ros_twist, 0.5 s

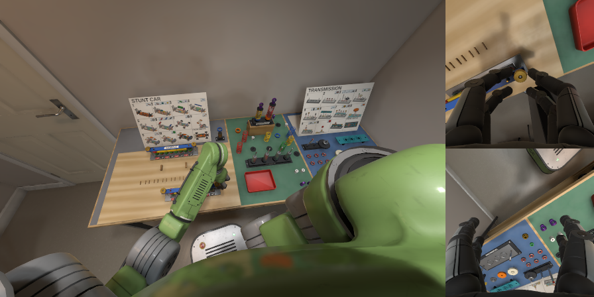R 112 -566 178, 0 0 -100, 68 73 0, 126, tips 18 -74 147, 18 74 147, -18 74 147, -18 -74 147. L 345 -67 120, 0 0 -100, -61 -79 0, 24, tips 18 20 147, 18 -20 147, -18 -20 147, -18 19 147. Base. Camera 98 -22 787, 52 -16 -84, -29 -96 0

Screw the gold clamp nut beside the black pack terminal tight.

right_twist: {linear: {x: 0.000, y: 0.000, z: 0.000}, angular: {x: 0.00, y: 0.00, z: 0.00}}
right_gripper: {position: 0.126}
right_thumb: {thumb_x: 0.000, thumb_y: 0.000, thumb_z: 0.000}
right_index: {index_x: 0.000, index_y: 0.000, index_z: 0.000}
right_middle: {middle_x: 0.000, middle_y: 0.000, middle_z: 0.000}
right_ring: {ring_x: 0.000, ring_y: 0.000, ring_z: 0.000}
left_twist: {linear: {x: -0.001, y: 0.005, z: 0.000}, angular: {x: 0.00, y: 0.00, z: 1.71}}
left_gripper: {position: 0.026}
left_thumb: {thumb_x: 0.000, thumb_y: 0.000, thumb_z: 0.000}
left_index: {index_x: 0.000, index_y: 0.000, index_z: 0.000}
left_middle: {middle_x: 0.000, middle_y: 0.000, middle_z: 0.000}
left_ring: {ring_x: 0.000, ring_y: 0.000, ring_z: 0.000}
cmd_vel: {linear: {x: 0.000, y: 0.000}, angular: {z: 0.000}}
